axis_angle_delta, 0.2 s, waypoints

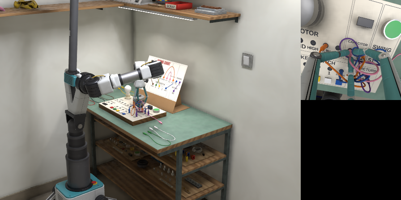R 502 -49 897, 0 0 -100, -30 -95 0, 11, tips 0 -11 200, 11 6 200, -11 6 200. Base. Camera -1109 -2290 1935, 57 75 -34, 79 -61 0

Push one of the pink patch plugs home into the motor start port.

position: 0.0 0.0 0.0; gripper: 0.7; thumb: 0.0 -0.1 0.0; index: -0.5 -0.3 -0.1; middle: 0.1 -0.1 0.0
base: 0.0 0.0 0.0
